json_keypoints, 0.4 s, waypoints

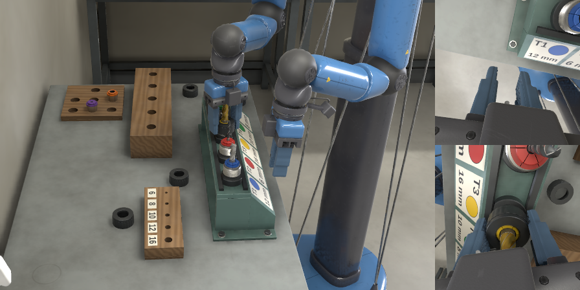R 356 12 154, 0 0 -100, 100 -4 0, 49. L 377 268 197, 10 2 -99, -39 -92 -6, 26. Base. Camera 1051 1127 947, -44 -72 -54, -87 50 4
{"right": {"points": [356.5, 11.9, 274.0, 321.5, 13.4, 154.2, 390.8, 10.9, 153.9]}, "left": {"points": [364.9, 266.0, 316.3, 368.1, 246.8, 195.7, 386.2, 289.3, 198.2]}, "base": [0.0, 0.0, 0.000]}

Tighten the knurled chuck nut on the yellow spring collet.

{"right": {"points": [356.2, 12.1, 274.8, 327.3, 18.9, 154.8, 385.0, 5.5, 154.8]}, "left": {"points": [365.0, 265.9, 316.3, 368.3, 246.7, 195.7, 386.3, 289.2, 198.3]}, "base": [0.2, -0.1, 0.000]}
